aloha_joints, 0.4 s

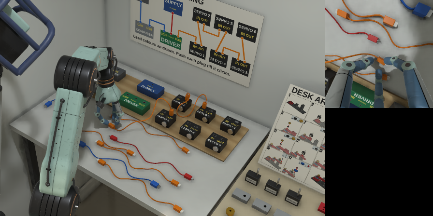R joints -26 9 100 -16 69 -50, 411 136 39, -7 -21 -98, 11 97 -22, 27, tips 0 -22 147, 19 11 146, -19 11 146. Torso joints 56. Base. Camera -564 -673 1152, 66 40 -64, 56 -83 5
[-0.448, 0.157, 1.742, -0.283, 1.199, -0.880, 0.19, 0.000, -0.022, 0.147, 0.019, 0.011, 0.146, -0.019, 0.011, 0.146, 0.056, 0.000, 0.000, 0.000]

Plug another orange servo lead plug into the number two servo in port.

[-0.426, 0.170, 1.789, -0.289, 1.136, -0.878, 0.20, 0.000, -0.022, 0.146, 0.019, 0.011, 0.146, -0.019, 0.011, 0.146, 0.056, 0.000, 0.000, 0.000]
